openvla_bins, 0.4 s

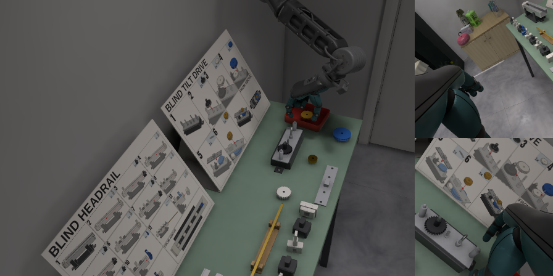R 281 -67 1350, 7 74 67, -95 -15 27, 33, tips 15 13 124, 15 80 125, 7 44 74, -10 40 66. L 577 -141 1104, 8 74 67, 25 -67 70, 96, tips 15 12 123, 21 -106 124, 4 -106 125, -13 -107 122. Camera 1796, -8 -74 -67

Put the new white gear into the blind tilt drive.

103 172 73 128 116 116 89 128 128 128 128 128 128 128 128 128 128 128 128 128 128 128 128 128 128 255 128 128 128 128 128 128 128 128 128 128 128 128
